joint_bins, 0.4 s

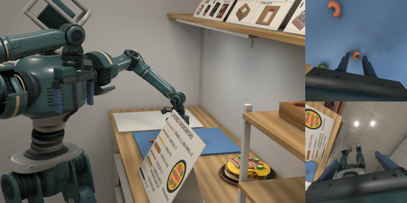R joints 127 43 -92 118 -55 97 -103, 323 -141 398, 0 0 -100, 0 -100 0, 110. L joints 82 113 -118 98 -93 55 -29, 178 604 35, -1 1 -100, 26 97 1, 38. Torso joints 485. Base. Camera 1221 -893 711, -60 76 -25, 78 62 0

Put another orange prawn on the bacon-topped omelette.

128 128 128 128 128 128 128 255 127 123 121 123 130 120 128 88 128 128 128 128
